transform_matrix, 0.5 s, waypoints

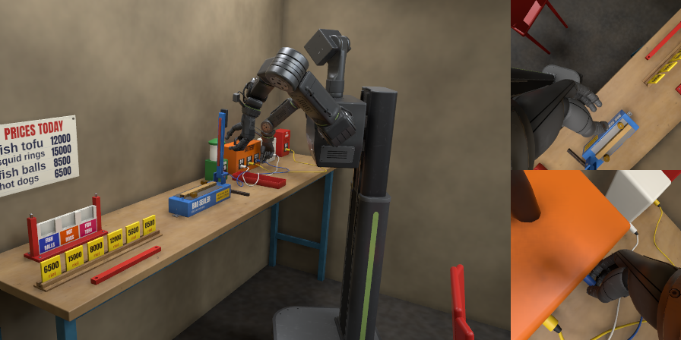R 283 -696 42, 27 34 -90, -30 -86 -41, 5, tips 11 30 104, 20 50 105, 5 45 105, -8 34 51, -17 33 47. L 412 104 302, 71 -34 -61, 45 -45 77, 26, tips 12 -20 105, 20 -59 105, 5 -58 105, -9 -34 56, -18 -33 50. Base. Camera 342 1667 627, -1 -97 -26, -100 0 4
right matrix: 0.915 -0.303 0.267 0.283 -0.383 -0.859 0.339 -0.696 0.126 -0.412 -0.902 0.042; gripper: 0.005; thumb: 0.011 0.030 0.104; index: 0.020 0.050 0.105; middle: 0.005 0.045 0.105; ring: -0.008 0.034 0.051; little: -0.017 0.033 0.047
left matrix: 0.536 0.450 0.714 0.412 0.826 -0.452 -0.335 0.104 0.172 0.770 -0.614 0.302; gripper: 0.026; thumb: 0.012 -0.020 0.105; index: 0.020 -0.059 0.105; middle: 0.005 -0.058 0.105; ring: -0.009 -0.034 0.056; little: -0.018 -0.033 0.050
base: 0.000 0.000 0.000

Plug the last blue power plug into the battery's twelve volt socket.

right matrix: 0.915 -0.302 0.269 0.292 -0.383 -0.859 0.339 -0.700 0.129 -0.413 -0.902 0.045; gripper: 0.000; thumb: 0.015 0.050 0.096; index: 0.019 0.040 0.101; middle: 0.005 0.036 0.101; ring: -0.008 0.035 0.047; little: -0.017 0.034 0.044
left matrix: 0.536 0.450 0.714 0.411 0.827 -0.451 -0.336 0.104 0.171 0.770 -0.614 0.302; thumb: 0.013 -0.019 0.105; index: 0.020 -0.058 0.105; little: -0.017 -0.033 0.049
base: 0.000 0.000 -0.001
